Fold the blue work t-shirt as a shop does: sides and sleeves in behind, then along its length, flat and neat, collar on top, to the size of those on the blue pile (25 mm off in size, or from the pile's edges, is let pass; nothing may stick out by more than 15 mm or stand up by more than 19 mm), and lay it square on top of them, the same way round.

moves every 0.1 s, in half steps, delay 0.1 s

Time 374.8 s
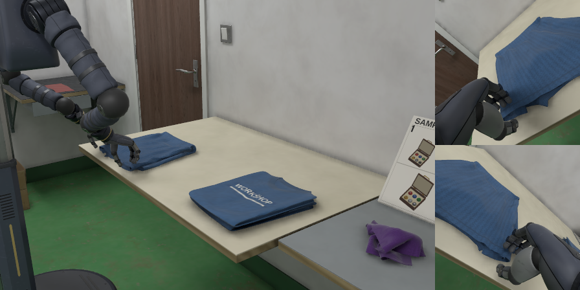C519 R410665683510599507581488558032t515523624i521570625m504570626r488571622l472573609e421587601 L373665738509599506419511442033t515477624i521429625m504430625r487429622l473427609e280590754

R500512500 L502514499e507502502
R500512500 L500512500
R500512500 L500512500
R500510500 L499510498
R500508500e504500507 L500508500
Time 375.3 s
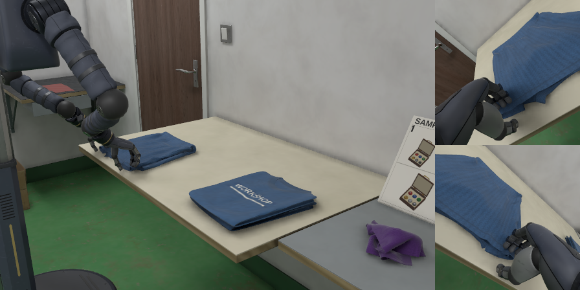C519 R410668683509599506581489558032t515523624i521570625m504570626r488571622l472573609e420588601 L373669738509599506419511442033t515477624i521429625m504430625r487429622l473427609e281591753

R500508500 L500508500
R500506500 L500508500
R500504500 Li501501500
hold
hold
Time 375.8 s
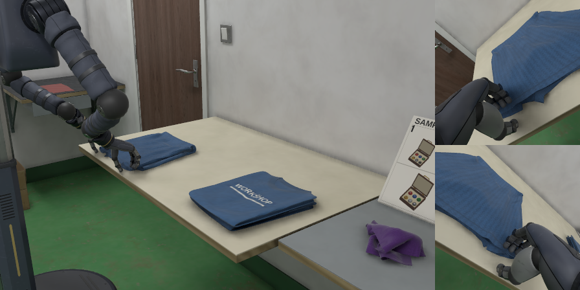C519 R410669683509599506581489558032t515523624i521570625m504570626r488571622l472573609e421588602 L373669738509599506419511442032t515477624i521429625m504430625r487429622l473427609e281592753

Li500501501
Lm500499501
hold
Rt500505500i500495500m500494500r500495500l500495500 L498506501t500496500i500505500m500504500r500505500l500505500
R502506501503500497500 L501508502504502499500i500507500m500505500
R504508501505500495500i500495500m500494500r500495500l501495500 L501508502505502496500t500496500m500505500r500505500l500505500
R506506500504500493500t501505500i500495500m500494500r500495500l501494500 L501508502503500497500t500496500i500507499m500505500r500505500l500505500
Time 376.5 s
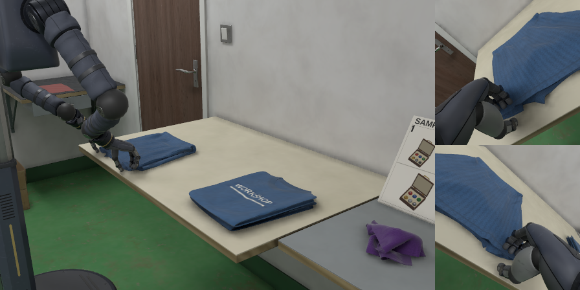C519 R410669684511599508580487558024t514526624i521566625m504565626r488566622l472568609e420588602 L374669739512599509419515443024t515473624i521434626m504434625r487434622l473432609e281592752

R507506502i500495500m500494500r500495500 L501508502503500497500i500508499m500505500r500505500l500505500
R507504504504500493500t500504500i500495500m500494500r500495500l500495500 L501506502503500497500t500497500i500508499m500505500r500505500l500505500
R509504504506500492500t500504500i500494500m500494499r500495500l500495500 L501506504505500495500t500496500m500505500r500505500l500505500
R507504502506500492500t500504500i500495500m500494499r500495500l500495500 L503506503505500495500i500506499m500505500r500505500l500505500
R504504501506500490500t500504500i500495500m500494500r500495500l500495500 L501506502506500492500t500496500i500506500m500505500r500505500l500505500
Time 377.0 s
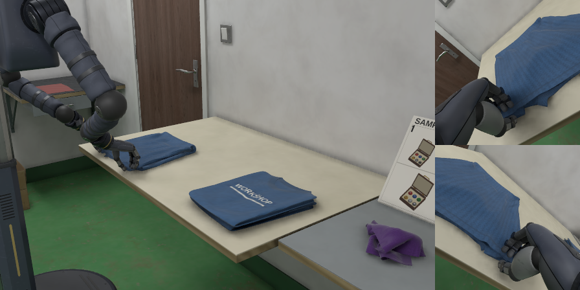C519 R412669684516598513579479557010t515532624i521558626m504556625r488558622l473560609e419589602 L375669740517598512420521444012t515469624i521442625m504442625r487441622l472440609e280592751

R502504501507500488500t500504500i500494500m500495500r500495500l500495500 L501506502508500490500t500496500m500505500r500506500l500505500
R502504501507500488500t500504500i500494500m500495500r500495500l500495500 L501506502508500490500t500496500i500505500m500505500r500506500l500505500
R502504501506500492500t500504500i500494499m500494499r500495500l500495500 L501506502507500494500t500496500i500507499m500505500r500506500l500505500
R502502499503500495500t500504500i500493498r500495500l500495500 L501504502503500497500t500496500i500507499m500505500r500506500l500505500
R502504499t500505500r500495500l500495500 Lt500495500i500507498m500505500r500505500l500505500
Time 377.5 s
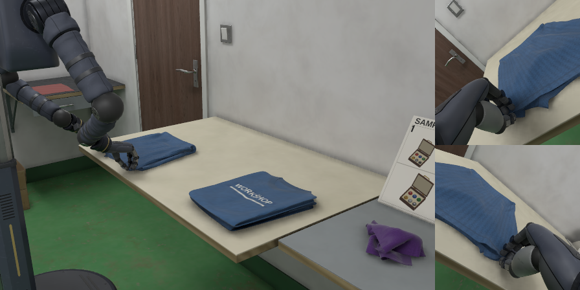C519 R412669685524595518577470556000t515537625i521551625m504549626r488551622l472552609e417590602 L375669740524595518422530445002t515465624i521447626m504448626r487450622l472447609e279593748

Rt500506500i500496499m500497500r500496500 Lt500495500m500505500
Rt500507500 L500506500t500494499
Rt501507498m501497499 Lt501494498m500503498
Rt501514495i499494498m501495497 Lt502486496i499507498m501505497
Rt502520491i498490496m501493496 Lt502480493i498511496m501507496
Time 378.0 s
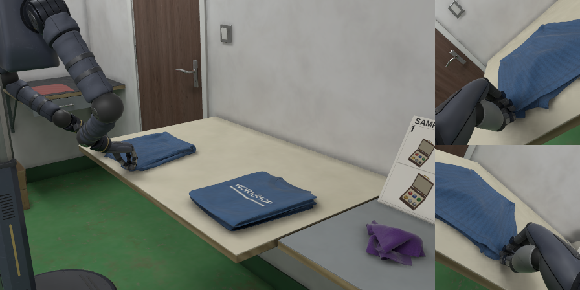C519 R412669685525595518577470556000t515541625i521549625m504548626r488547622l472549609e417590602 L376669740525595518422531445000t514463625i522450625m504451626r487453622l472451609e279593748

Rt502520492 Lt503479492i498512495
Ri499489495 L498504501
Rt504517493
hold
Lt503483493
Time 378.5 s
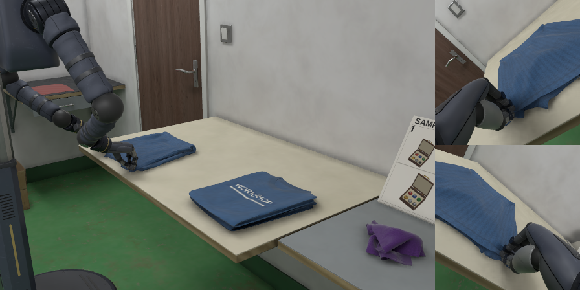C519 R412670685525595518577469556000t513544624i522550625m504548626r488547622l472549609e417590602 L375669740525595518422530445000t515456623i521450625m504454624r487453622l472451609e279593748

R500500500 L500502500
R500496500499502502500 L500496500499500502500
R502490501 L501490502497500503500
R502484501497502505500 L501486504497502503500
R502480501497502505500 L503482503497502505500
R503478503497502503500 L505478503497500505500
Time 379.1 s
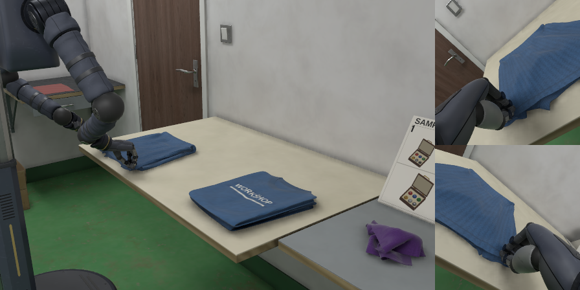C519 R413667685522596516579473555000t514544623i522550625m504547626r488547622l472549609e418589601 L375667740522596516421527445000t514456623i521450625m504454625r487453622l472451609e279592750

R505476505497502503500 L505476503497500505500
R507474504497502505500 L505474505497502505500
R510472506497502505500 L508472508497502505500
R513468509495502505500t502505499i499496499m500501499r500504500l500504500 L510470508495502505500i499510496m500501498r500496500l500499500
R513466511496502507500e522486504 L513466509495502505500l501496500
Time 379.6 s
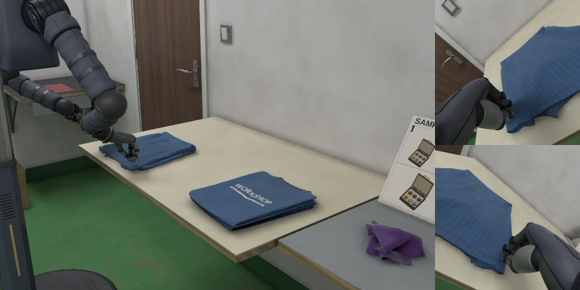C519 R414660686519597512581478555000t514544623i522550625m504547626r488547622l472549609e421587600 L377660742518598513419522445000t514456623i521450625m504454625r487453622l472451609e279590754

R513464511496502507500t501504499m500501499e522484504 L515464510495500505500t502488495i499509496m500501498
R510468508t501500500i499497499m500501500e518488503 L513468509497500505500t501497499i499504498m500499500
R505482505t500498500i500499500m500501500e509494502 L507482504t500502500i499501499m500498501l500499500
hold
R500500500500500500500t501501499i500499499
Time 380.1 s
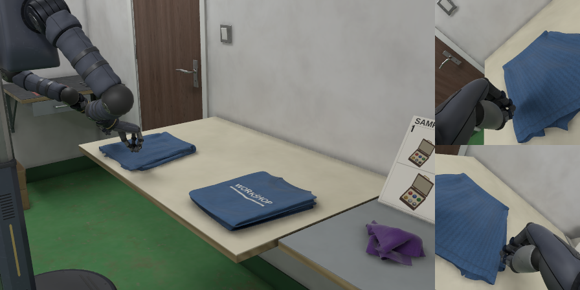C519 R417652688515598510582482554000t514542624i521551626m504550626r488551622l472553609e425584601 L380653744514598510418517445000t515457623i522449626m504451625r487449622l473447609e281589758

Rt501502499i500498499m500499499
Rt501503499
Rt501504499i500497499 Li500502500
L501502502
Rt501503499i499497499
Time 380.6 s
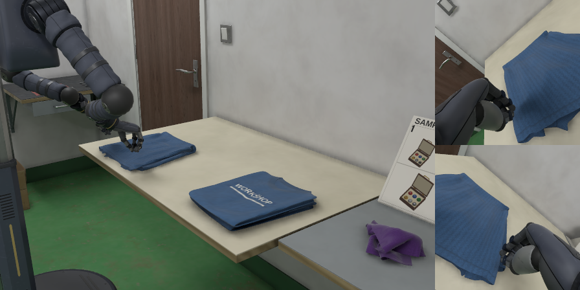C519 R417652688515598510582482554000t514542624i522551626m504550625r488551622l472553609e425584601 L380653743514598510418517445000t514458623i522448626m504451625r487449622l473447609e281589758

hold
hold
R501506498t501502499i500498499m501500500r500501500l500501500 L500508500497500503500t500501500i500501499m500499500r500499500l500499500
R503514495499500502500t501495500i500505500m500506500r500507500l499506500 L500514500495500505500t500507501i500494501m500493501r500493500l499493501
R503518495499498502500t501487501i501513501m500517503r500510500l500510500 L500516500497498505500t500516501i501482502m500485501r500488500l499487501
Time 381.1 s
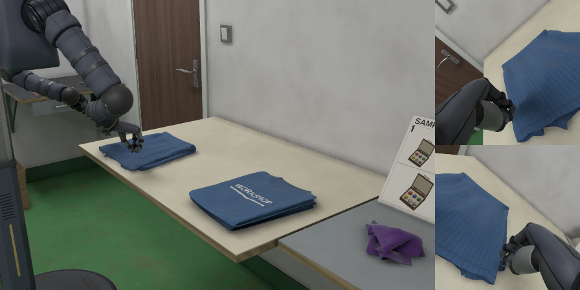C519 R417654688514599509582483554000t514542624i522552625m504551625r488553622l472554609e425584601 L380655744512599508418515445000t514460623i522449626m504449625r487447622l472445609e282589758

R503516495t500483501i500514501m500513501r500513500l500512500 L498516501497498505500t500519501i501478501m500482501r501484500l499483500
R502516493499498502500i500514500m500511499r500508499l500509500 L498516501495498505500i499485500m500488499r501489499l501487499
R501516496t500493500i499507499m500506498r500509500l501508500 L500516500495498505500t500507500i499492498m500491499r500491500l501491499
R501516498l501506500 L500516500495498505500i499498498r500494500
R501516498498498501500 L500516500497500505500t501500501i499500499
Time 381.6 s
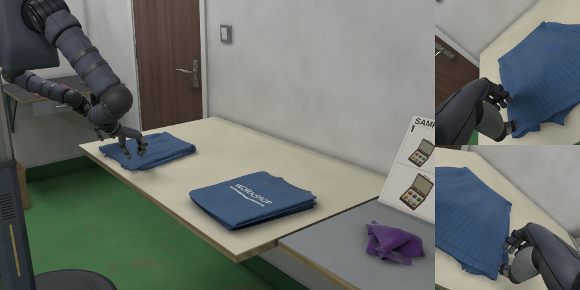C519 R418659686513599509582485556028t515525624i521568625m504568625r488568622l472569609e424585600 L379659744507600505418509443034t514478624i522428626m504430625r488430622l473427609e284590757

R501514498499498502500r500501500 L501516502497500505500r500498500e512500505
R501514498 L500514500497498505500t501500500e512500507
R501516498499498502500 L500514500495498505500e511502501
R500514500 L500514500495500505500e508504498
R500512500 L501514502e506504498
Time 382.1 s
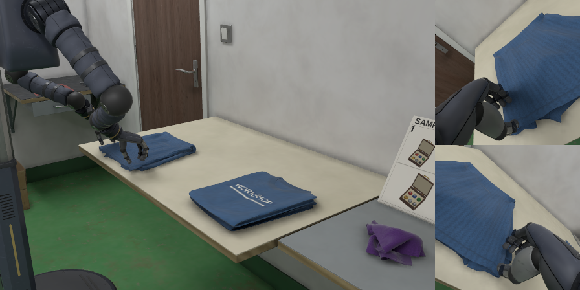C519 R418663686511599508581487557029t515525624i521568625m504569625r488569622l473571609e424585601 L379663744502600501419503442034t515478624i521428625m504429625r488428622l473426609e286590758

R499514498 L500514500e505504496
R500514500 L499514498
R500514500 L499512498
R500514500 L500514500
R500512500 L500514500
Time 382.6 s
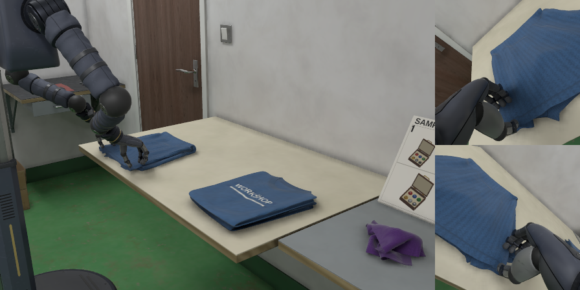C519 R418667686511599508581487557029t515525624i521568625m504569625r488569622l473571609e423586602 L379667744502600501418502442034t515478624i521428625m504429625r488428622l473426609e287591757

R500512500 L500512500
R500512500 L500512500
L500508500
L498506501
Rt501500500
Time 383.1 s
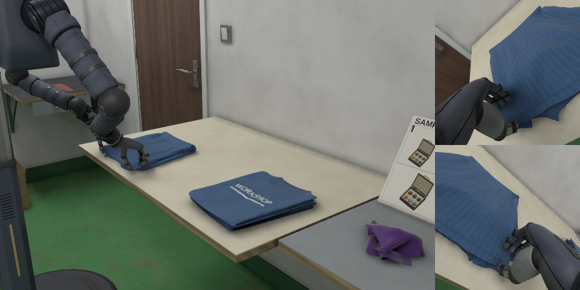C519 R418669686511599508581487557028t514525624i521568625m504569625r488569622l473571609e422587602 L380669744503600501419503442034t515478624i521429625m504429625r488428622l473426609e287592756

Lm500499501
Rt501504500i500496500m500496500r500496500l500496500 Lt500497500i500503500m500503500r500504500l500504500
R502504501499500502500r500495500 L500506500501498502500t500496500i500504500m500504500r500505500l500505500
R507506504495498505500t500504500i500495500m500496500r500495500l500495500 L501508502502498501500i500504500m500505500r500505500l500505500
R507504504497498503500t500504500i500495500m500495500r500495500l500495500 L501508502t500496500i500504500m500504500r500505500l500505500
R507502502501500498500i500495500r500495500l500495500 L501506502i500504500m500504500r500505500l500505500
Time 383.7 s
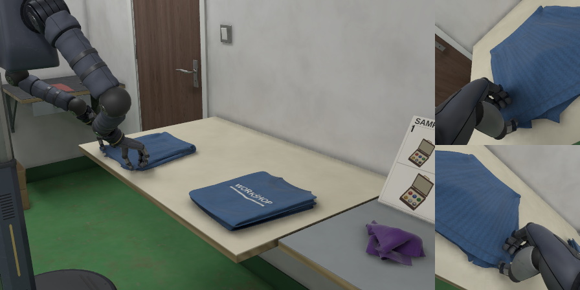C519 R419669686508599506581490558019t515530624i521564625m504564625r488563622l473565609e423586603 L380669744503600503419504441027t515475624i521433625m504434625r488433622l472432609e288592755

R505504503503500495500t500504500i500495500m500496500r500495500l500495500 L501506504501500502500t500496500i500504500m500505500r500505500l500505500
R505504503503500495500t500504500i500495500m500495500r500495500l500494500 L503506503t500496500i500504500r500505500l500505500
R505504503503500495500t500504500i500494500r500495500l500494500 L503506503502500499500t500496500i500504500m500505500r500505500l500505500
R505506503503500495500t500505500i500494500m500495500r500495500l500494500 L503506503t500495500i500504500m500505500r500505500l500505500
R504504501503500495500t500505500i500493500m500495500r500495500l500494500 L503506503502500499500t500495500i500504500m500505500r500505500l500505500
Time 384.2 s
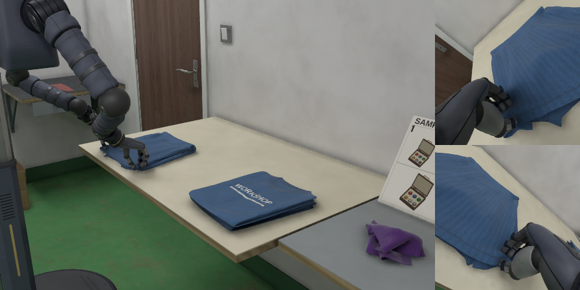C519 R420669687513599509580484558009t514533625i521557626m504558625r488555622l472557610e422587603 L381669745504600504419506441018t515472625i521438625m504440625r488441622l472440609e288593755

R504504499503500495500t501506500i500492499m500495500r500495500l500494500 L504506505t500494500i500504500m500505500r500505500l500505500
R504506499t501507500i500491498m500495500r500495500l500494500 L501506504500500500500t500493500i500504500m500505500r500506500l500505500
Ri500492498m500494500r500494500 Lt500492499i500504500m500505500r500506500l500506500
Rt500503499i499496499m500494499 L501506502500500500500t501491499i500505500m500506500r500506500l501506500
R502506499t500504499i499496499 Lt501491499i500505500m500506500r500505500l501505500
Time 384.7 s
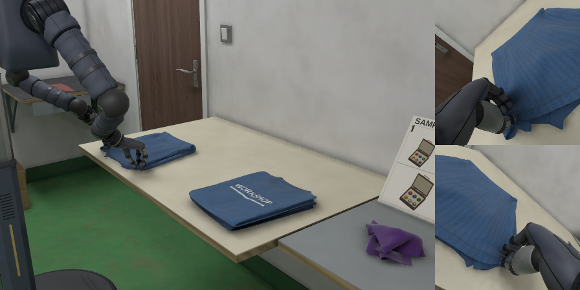C519 R420669688515598511580482558002t515535626i522553626m504553627r487548622l472549610e422587602 L382669745506600504419507442007t514466625i521442626m504447626r488450622l472448609e288593755

Rt501514496i499492497 Li500506500m500506500
Rt502522493i499489496m501495497 Lt501498499i500507499m500506499
Rt502526491i499486495m501494496 Li500508499
Rm501493496 Lt501490497i500505498
Rt502525491 L498506499t502482495i500507497m501505497
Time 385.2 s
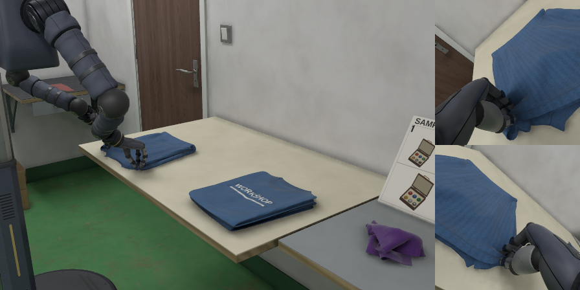C519 R420669688515598511580482558001t515537626i523551626m504553627r488547622l472549610e422587602 L382669746506600505419507442003t514467625i521447626m503451627r488453622l473451609e289593755

Lt503475492i499510495m501506496
Lt503475492m501507496
L498506501
Li499511496
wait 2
R500500500 L498500501502500499500i500512495
R501494502499502502500 L500494500502502499500
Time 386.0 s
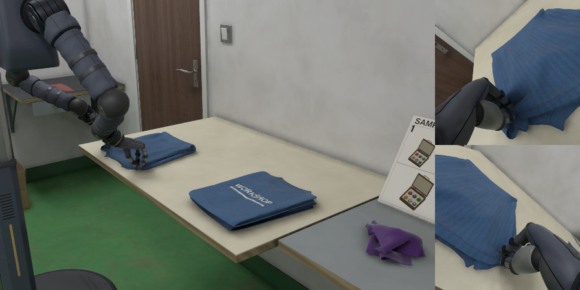C519 R420668688515598511580482558000t515537626i524551626m504553627r488547622l472549610e422587602 L382668745506600505419508442001t513463625i521446626m503449627r488453622l473451609e288593755

R501488504 L502488499
R501482504499502502500 L502484499501502498500t503477491r500501499
R502480501497502503500i496488495 L502480499
R502478501 L501478502501502498500
R505476503499502502500 L503476503
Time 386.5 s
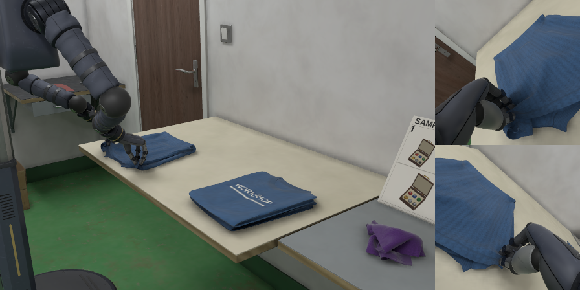C519 R420664688512599508581485556000t514537626i522551626m504553626r488547622l472549610e423586602 L383664745508600506418510443001t514463625i522447626m503448627r487452622l473451609e287592756

R506474507497502503500 L505474503500502500500
R506472507497502503500 L507470504
R508470506497502505500 L508470508498502501500
R508466506497502505500e519486503 L508466508498502501500
R510466506497502505500 L508466506501502502500
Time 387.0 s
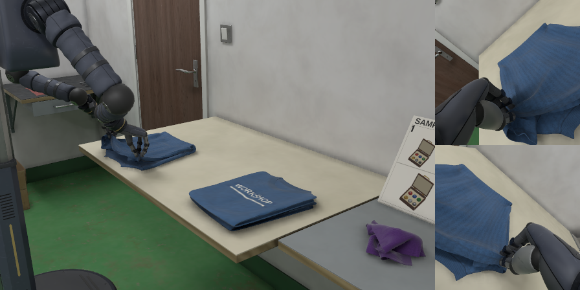C519 R422655690509599506583490555000t514537626i521551626m504553626r488547622l472549610e427583602 L385655747508600505417509445001t514463625i522447626m503448627r487452622l473451609e287589760

R505480505 L505480503
hold
R498500501498500501500
hold
R500500500
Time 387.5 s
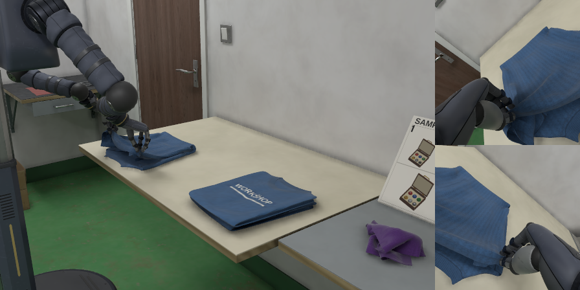C519 R423653690507600504583492555000t514537626i521551626m504553626r488547622l472549610e428582603 L385653747507600505417509445001t514463625i522447626m503448627r487452622l473451609e287589761

hold
hold
R509478504 L506478507498500501500e506490515
R517456510 L513458511e513486523
R520450513499498502500 L518452514499500502500
R522454513 L518452514499498502500
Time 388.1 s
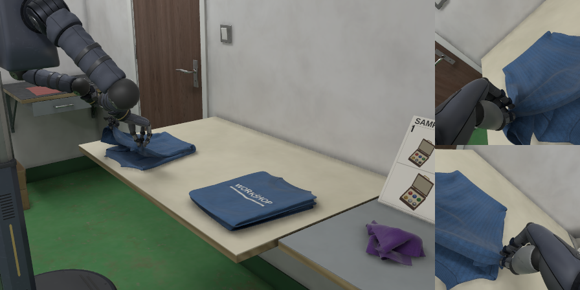C519 R426645692506600504583493555000t514537626i521551626m504553626r488547622l472549610e431579603 L388646749506600504417508445001t514463625i522447626m503448627r487452622l473451609e290587764

R523454515 L519454516
R521456515501498502500 L519456516499500502500
R523458515 L519458516
R523460515e522478511 L519460516498498501500
R525462516499500502500 L521462515
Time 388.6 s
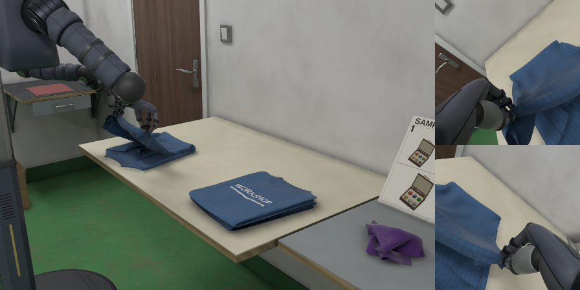C519 R432633696505600504583493556000t514537626i521551626m504553626r488547622l472549610e436574604 L393634753505600503417506444001t514463625i522447626m503448627r487452622l473451609e294585769

R523466516499498502500 L523464515
R523466516 L523466515499500502500
R525466516 L521468517
R528468519500498500500 L524470518500498500500
R528472519498498501500 L526470518500498500500
